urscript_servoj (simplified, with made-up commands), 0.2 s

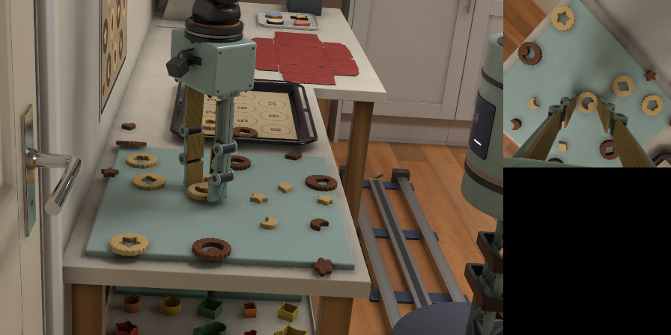R joints -30 49 105 0 26 -8, 698 377 843, 0 0 -100, 61 -79 0, 55. Torso joints 160. Camera 685 1638 1399, -4 -92 -39, -100 2 7
servoj([-0.5153, 0.8493, 1.8328, -0.0049, 0.4590, -0.1410])
rq_move(176)
set_torso([0.160])

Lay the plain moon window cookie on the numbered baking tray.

servoj([-0.4966, 0.8213, 1.8519, -0.0042, 0.4679, -0.1559])
rq_move(178)
